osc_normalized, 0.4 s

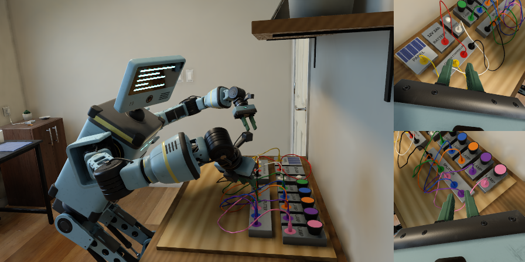R 635 -382 223, 34 58 -74, 87 -50 1, 22. L 636 265 229, 35 -58 -74, -86 -51 -1, 29. Base. Camera 663 -1324 631, -18 95 -25, 98 17 -6

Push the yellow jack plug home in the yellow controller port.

[0.000, 0.000, 0.000, 0.000, 0.000, 0.000, 0.60, -0.001, 0.005, 0.007, 0.000, 0.000, 0.000, 0.48, 0.000, 0.000, 0.000]
